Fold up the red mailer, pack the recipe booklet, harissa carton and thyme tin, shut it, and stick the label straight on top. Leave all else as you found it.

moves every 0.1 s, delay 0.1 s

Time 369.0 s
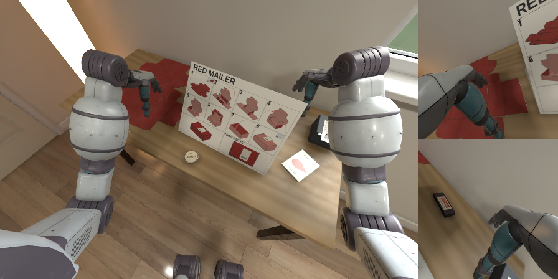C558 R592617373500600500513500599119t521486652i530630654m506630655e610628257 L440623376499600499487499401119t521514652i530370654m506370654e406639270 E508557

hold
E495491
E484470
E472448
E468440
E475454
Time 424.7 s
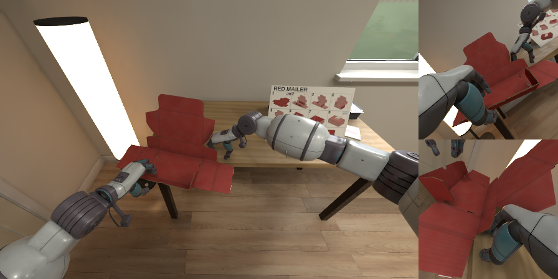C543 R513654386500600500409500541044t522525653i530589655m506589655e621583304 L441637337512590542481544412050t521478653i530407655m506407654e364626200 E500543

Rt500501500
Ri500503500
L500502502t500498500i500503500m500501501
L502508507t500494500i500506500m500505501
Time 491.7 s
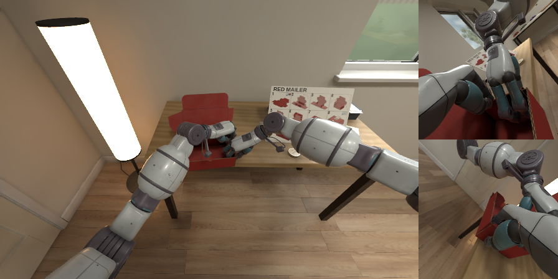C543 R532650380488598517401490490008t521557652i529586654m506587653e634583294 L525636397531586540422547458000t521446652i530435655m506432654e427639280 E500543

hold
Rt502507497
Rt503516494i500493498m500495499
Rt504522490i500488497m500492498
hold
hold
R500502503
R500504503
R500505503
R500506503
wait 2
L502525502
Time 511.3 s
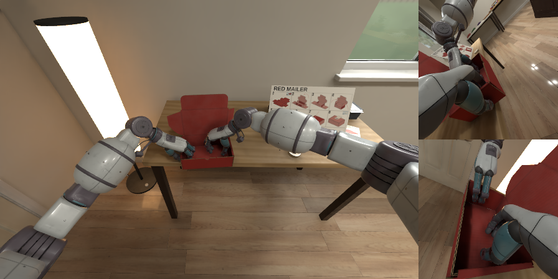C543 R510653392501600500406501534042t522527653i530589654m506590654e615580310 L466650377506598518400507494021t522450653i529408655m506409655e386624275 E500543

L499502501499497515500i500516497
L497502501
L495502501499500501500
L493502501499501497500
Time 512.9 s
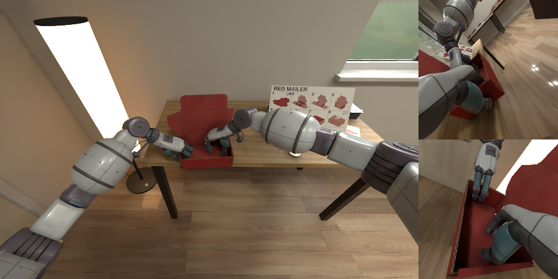C543 R509653391501600500406501534042t522528653i531590654m506590654e615580310 L464651377509598518401510494009t522443650i530414654m506414653e385624274 E500543

L505499501499498513500
L508500501499497515500m500505499
L508501501499497514500t502485494
L506501501499499509500t502484493
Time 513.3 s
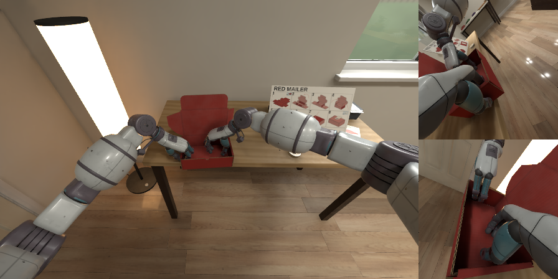C543 R509653392501600500406501534042t522527653i530589654m506590654e615580310 L465651377495598517400496492004t522443650i530418653m506417652e385621278 E500543

Lt502482492
L501501501500500498500t502481492
L500500501500501495500
L499499501500501494500
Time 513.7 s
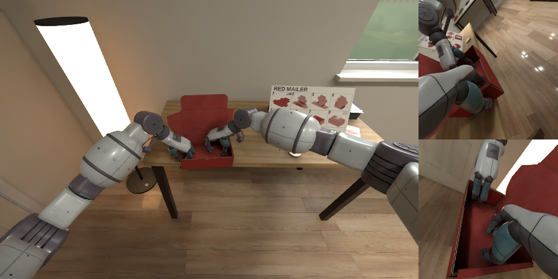C543 R509653392501600500406501534042t522527653i530589654m506590654e615580310 L465650377487598516401489490005t522444651i530419653m506418653e386620280 E500543

L499499501500501494500i500509498m500504499
L499499501500501494500m500505499
L499499501501501493500i500510497
L499500501501501493500i499511497m500506498
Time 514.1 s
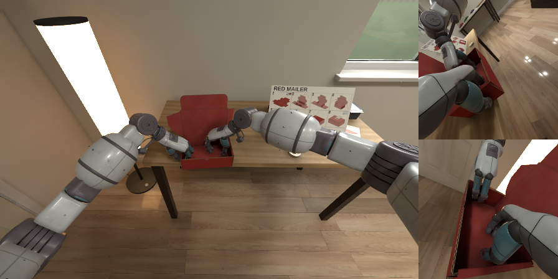C543 R509653391501600500406501534042t522527653i530589654m506590654e615580310 L464650377496598517400497492004t522442651i530418653m506417653e385621278 E500543

L498501501500501493500
L498500501500501493500
L498500501500501494500
L499500501501501496500
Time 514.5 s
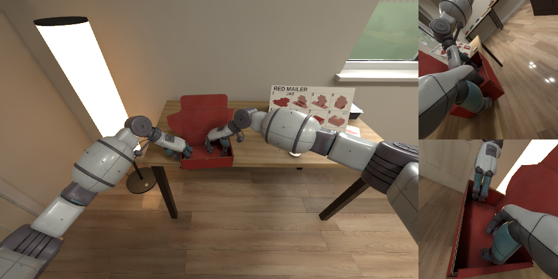C543 R509653391501600500406501534042t522528653i530589654m506590654e615580310 L464651377506598517400507493004t522442650i529418653m506417654e384623275 E500543

hold
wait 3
L500499500
L500498500
hold
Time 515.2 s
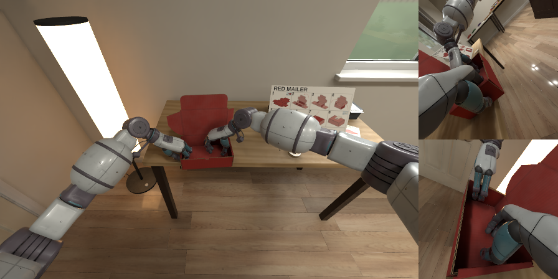C543 R509653391501600500406501534042t522528653i531589654m506590654e615580310 L464651377509598518401510494004t522441650i529417653m506417654e384624273 E500543

hold
hold
R498498499500501499500t500506499i499494500m500499500
R494484498t501515497i499488498m500496499
R489466498t502524494i499483496m500493498e501482506 Lt502484493i500512496m500507497
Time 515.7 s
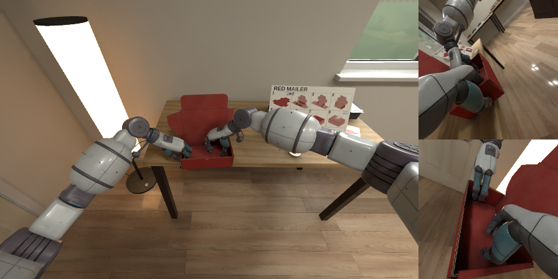C543 R509652391501600499406501534037t522530653i530586654m506589654e615579309 L464650377509598518401510494004t522441650i529417653m506417654e384623273 E500543

R487454498t502523494i500485496m500491498e500477508
R487461498500499501500t498490503i500506502m500501501e499483506
R492481499t498486505i500508504m500500502
R498496500t498490504i500504503m500498501
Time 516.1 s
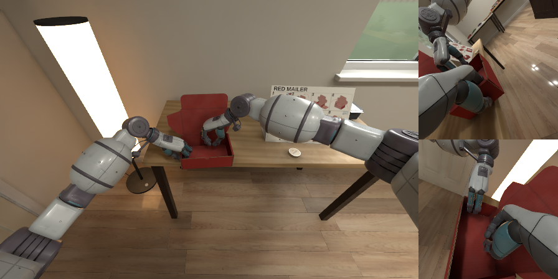C543 R504636390500600500406500534017t522543651i530577653m506584653e615572312 L464650377509598518401510494004t522441650i529417653m506417653e384623274 E500543

Rt500501501i500498501
Rt500505500i500495500m500495500
Rt500505500i500495500m500496500
R499498500i500495500m500496500
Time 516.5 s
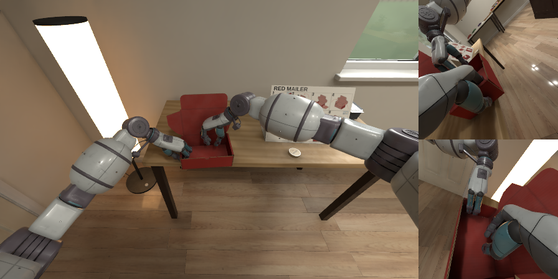C543 R504636390500600500406500534017t522541653i530576655m506579654e615572312 L464650377509598518401510494004t522441650i529417653m506417653e384623273 E500543

R494487500501498501500t500503500i500495500m500496500
R487476500502496504500t500503500i500495500m500496500 L499501500t502485494
R480478500503493508500t500503500i500494500m500496500 L499501499
R476487500504490512500t500503500i500494500m500496500
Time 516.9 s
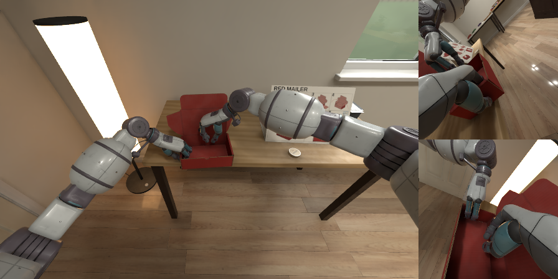C543 R500629390496600502405496530007t522545653i530570655m506574654e614571313 L464650377509598518401510494004t522441651i529417653m506417653e384623273 E500543

R475494500505488514500t500504500i500495499m500496500
R474495501505488515500m500496500
R471496502505488514500t499504500i500499500m500496500e484523500
R468498501504489513500t499504500m500496500e479522502
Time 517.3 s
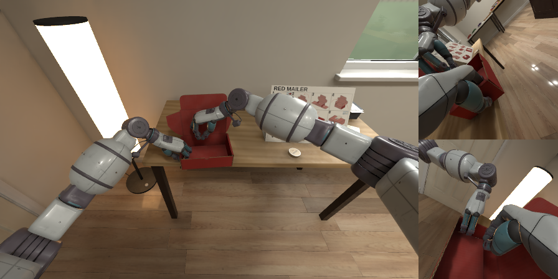C543 R488626391476597506404476513000t522548653i530565654m506569654e610579312 L464651376509598518401510494004t522441651i529417653m506417653e384623273 E500543

R462504501503493509500m500496500e473518506
R459512500501497504500t501510497i500492497m500497499e470514508
R469518500t502520492i500485494m500494497e476512506
R484521500t502521492e486511501
